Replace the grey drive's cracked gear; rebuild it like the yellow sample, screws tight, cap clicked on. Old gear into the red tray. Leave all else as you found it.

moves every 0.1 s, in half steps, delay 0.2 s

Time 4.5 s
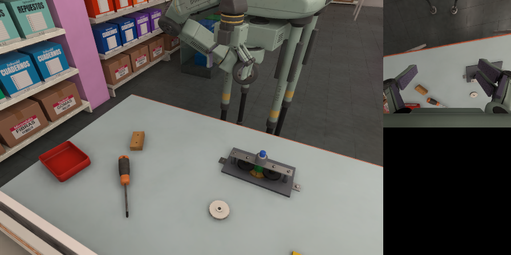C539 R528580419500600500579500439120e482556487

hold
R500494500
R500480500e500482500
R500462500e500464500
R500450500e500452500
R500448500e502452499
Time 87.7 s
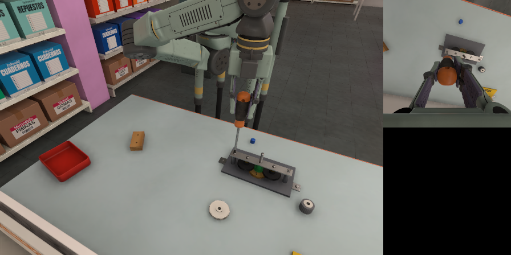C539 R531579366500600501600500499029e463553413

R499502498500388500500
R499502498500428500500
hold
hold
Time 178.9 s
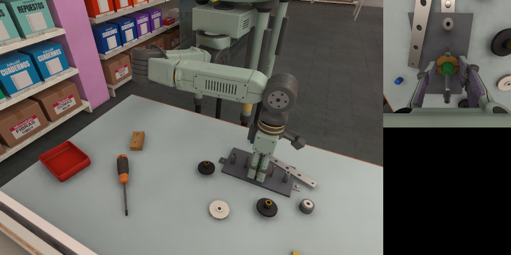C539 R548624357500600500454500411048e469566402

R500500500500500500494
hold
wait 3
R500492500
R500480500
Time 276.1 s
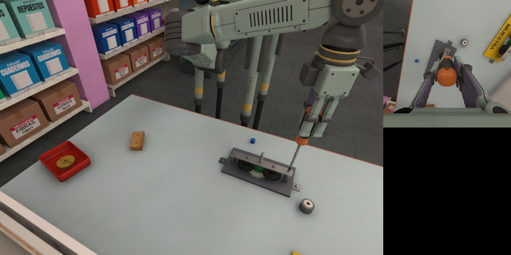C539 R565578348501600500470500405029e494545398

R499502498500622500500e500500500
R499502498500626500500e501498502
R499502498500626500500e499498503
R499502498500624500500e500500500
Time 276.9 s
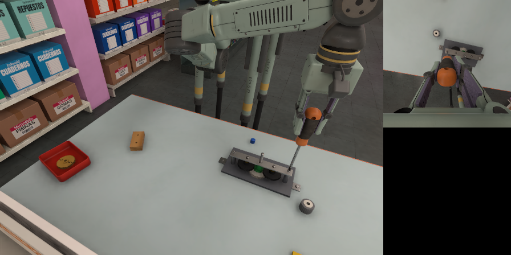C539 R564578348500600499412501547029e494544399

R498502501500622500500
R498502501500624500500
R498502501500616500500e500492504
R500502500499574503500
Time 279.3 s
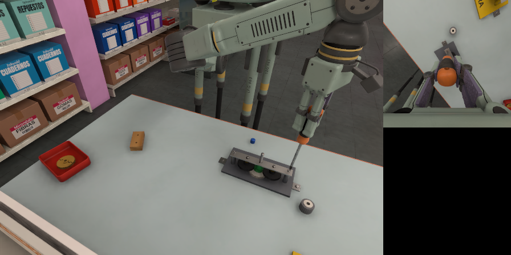C539 R565577348501600500432500426029e496553393

R499500503500376500500
R499500503500378500500e500498500
R498500501500376500500
R498498501500376500500e498500501
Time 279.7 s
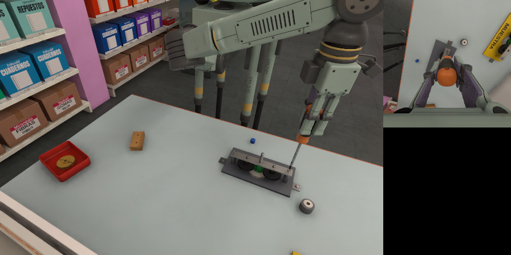C539 R565577349501600500513500401029e496553393

R498500501500376500500e499496503
R497500499498376501500
R498500501500384500500e498494504
R498506501500424500500
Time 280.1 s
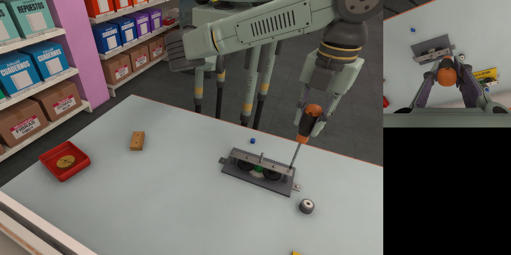C539 R564577349500600500585500447029e496553393

R497512499500478500500
R500510500500544500500
R502504499501594502500e499476513
R503502501501618502500
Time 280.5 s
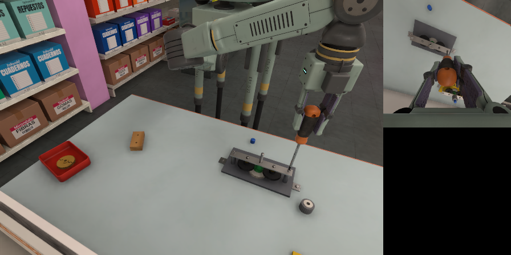C539 R564578349500600500599500484029e494553394

R502502499500624500500e499482510
R502502499500624500500
R502502499500622500500
R502502499500624500500
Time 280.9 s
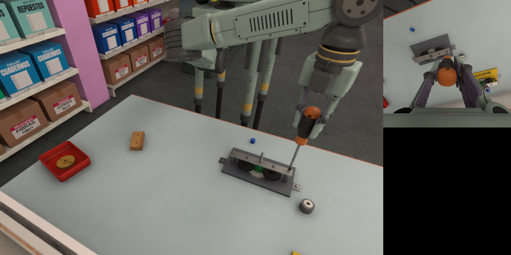C539 R565578349501600500555500417029e494548396

R501502497500624500500e500492504
R501502497500624500500
R501502497500624500500e502504496
R501502497500622500500e501502497
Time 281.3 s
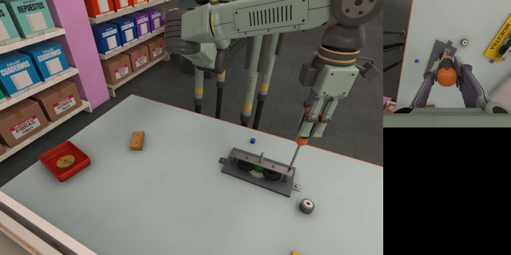C539 R565578348501600500470500405029e494544399

R501502497500624500500e501508494
R499502498500622500500
R499502498500622500500e500502500
R497502499500626500500e498500501
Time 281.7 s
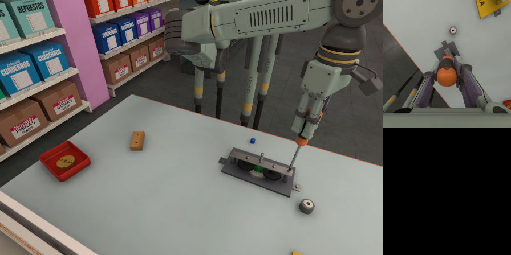C539 R565578348500600500408500461029e495544398

R497502499500626500500e500508496
R497502499500626500500
R497502499500622500500e499494503
R498502501500624500500e498504497
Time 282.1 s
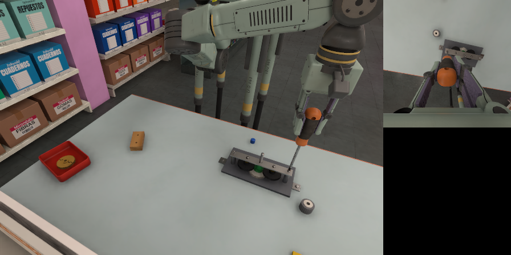C539 R564578348500600499412501547029e494544399

R498502501500624500500e499504498
R498502501500624500500
R498502501500616500500
R500502500501574502500
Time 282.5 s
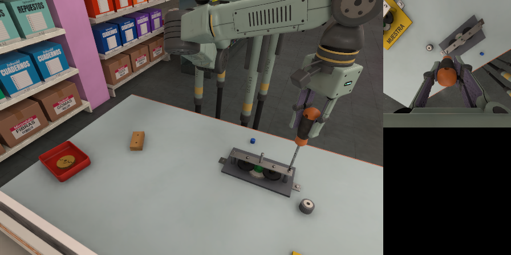C539 R564578348500600500480500598029e494543399

R500502500501530502500
hold
hold
R500496500
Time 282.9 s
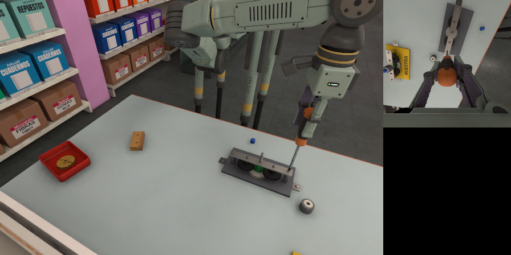C539 R564578348500600500525500597029e495540401

R499490498500492500500
R499488498500450500500
R500494500498406501500
R502500499500380500500e498534478
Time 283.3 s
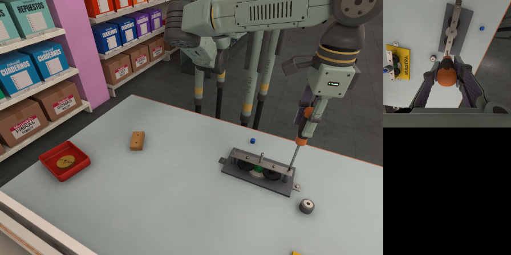C539 R564577348500600500520500598029e495541401

R503500498500376500500
R503500498500376500500
R502500499500376500500
R502500499500378500500
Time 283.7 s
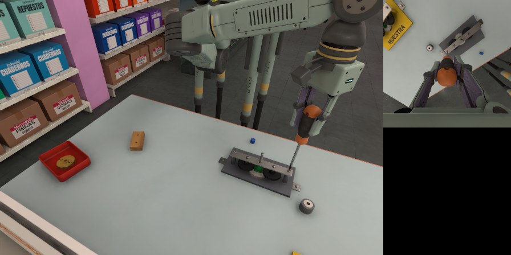C539 R564577348500600499441501580029e495547397

R503500501500378500500
R503500501500376500500e506530484
R503500501500376500500e505512492
R501500502500378500500
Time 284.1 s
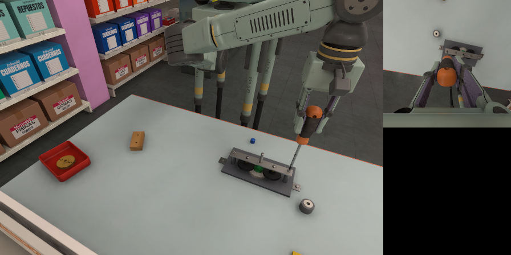C539 R565577348501600500400501505029e496553394

R502498503498378501500e501504497
R502500503500376500500e499496503
R501500502500376500500
R498498501500378500500e498498501
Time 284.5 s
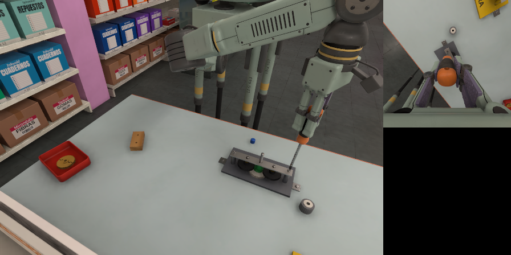C539 R565577348501600499432500426029e496553393

R499500503500376500500e498496501
R499500503500374500500
R498500501500374500500e499496503
R498500501500376500500
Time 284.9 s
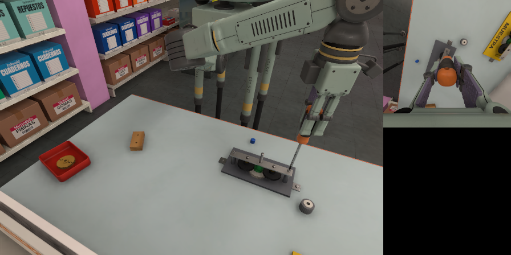C539 R565577348500600500513500401029e496553393

R497498502500378500500e500500500
R498500501500376500500e498498501
R497500499501386502500
R497506499500424500500
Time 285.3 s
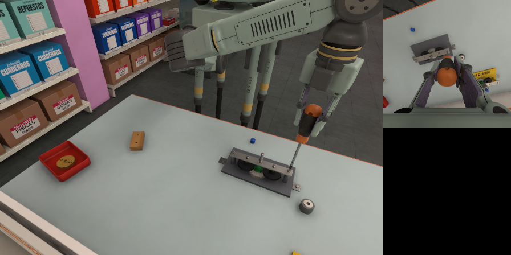C539 R565577349500600500585500447029e495553393

R500512500500478500500
R500510500500544500500
R503504501500594500500
R502502499500618500500
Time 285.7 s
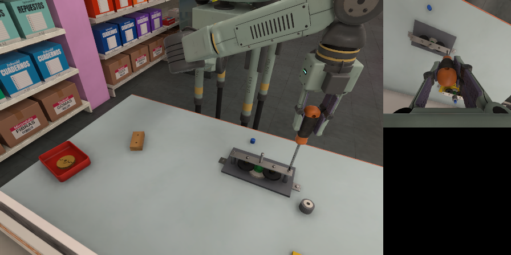C539 R564578349500600501599500484029e495554393

R502502499500622500500
R502502499500622500500
R502502499500624500500
R502502499500624500500e500478512
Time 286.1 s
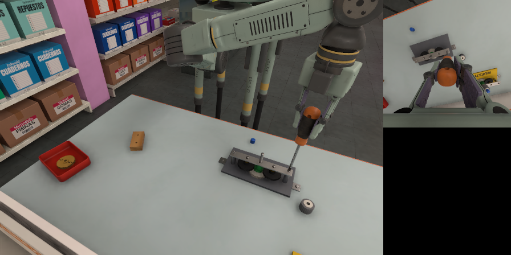C539 R565578349501600500555500417029e494549396

R501502497500624500500
R501502497500624500500e502490506
R501502497500626500500e502494503
R501502497500622500500e501504497
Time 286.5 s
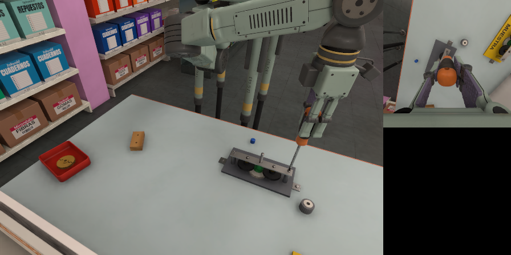C539 R565578348501600500470500404029e494545398

R499502498500624500500e500498500
R499502498500624500500e499504498
R499502498500622500500e500500500
R499502498500624500500e500498500
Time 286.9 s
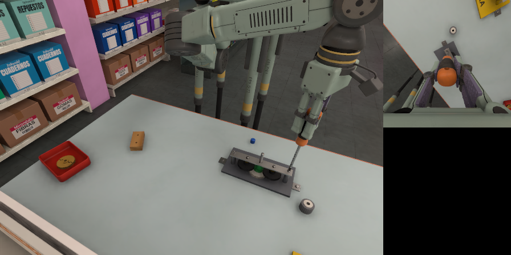C539 R565578348501600500407501462029e494545398

R499502498500624500500e498498501
R497502499500622500500e499496503
R497502499500624500500e499504498
R498502501500624500500e499504498
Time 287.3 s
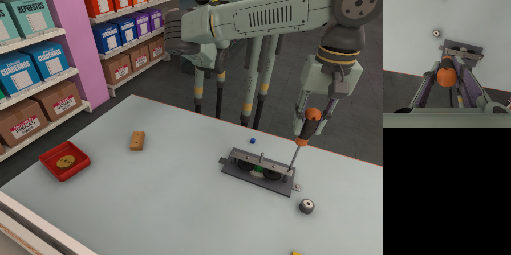C539 R564578348500600500412500547029e494544399

R498502501500622500500
R498502501498624501500
R498502501498614501500e500492504
R500502500500576500500
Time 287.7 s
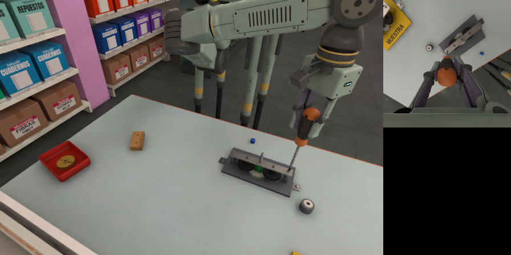C539 R564578348500600500480500598029e494542400

R499502498500530500500
hold
R500502500
hold
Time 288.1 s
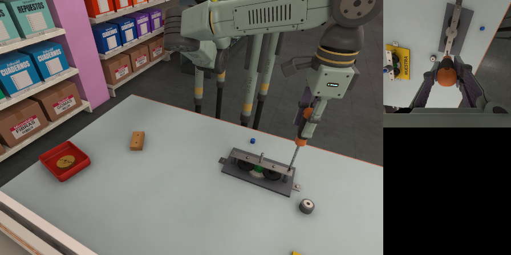C539 R564579348500600500525500597029e494543400

R500496500
R500490500500492500500
R499490498500450500500
R501494497498406501500e502526482
R502500499498382501500
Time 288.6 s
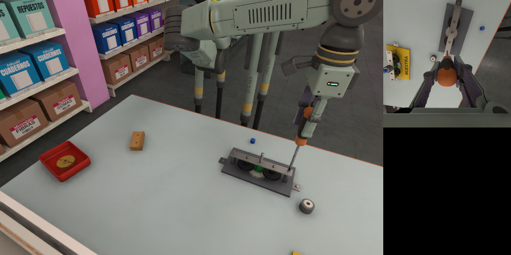C539 R564577348500600500519500598029e494543399

R503500498501378502500
R502498499501376502500
R502498499500374500500
R503500501500376500500
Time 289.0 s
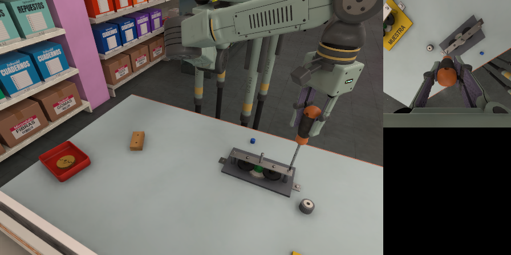C539 R564577348500600500441500581029e495549396

R503500501500378500500
R503500501500378500500e501510494
R503500501500378500500
R501500502500376500500e502508496
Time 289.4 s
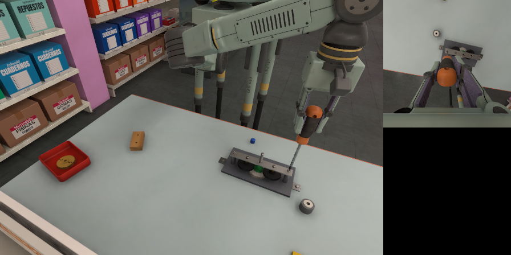C539 R565577348500600499400500506029e496553393

R501500502500376500500e499496503
R501500502500374500500
R501498502500376500500e501496502
R499500503500376500500e498498501
